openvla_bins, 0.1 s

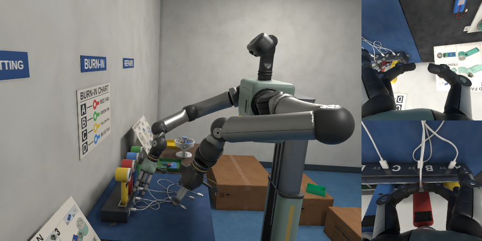R -208 325 1280, -44 89 12, 10 18 -98, 6, tips 0 -14 130, 23 78 145, 0 10 131, -23 80 145. L -14 279 879, -48 81 33, -30 21 -93, 23, tips 0 21 129, 23 -102 129, 0 -19 131, -23 -101 131. Base. Camera 724, 5 -97 -23

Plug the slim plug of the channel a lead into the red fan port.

127 128 128 128 127 125 0 128 128 128 128 128 128 128 128 128 128 128 128 128 128 128 128 128 128 46 128 128 128 128 128 128 128 128 128 128 128 128 128 128 128
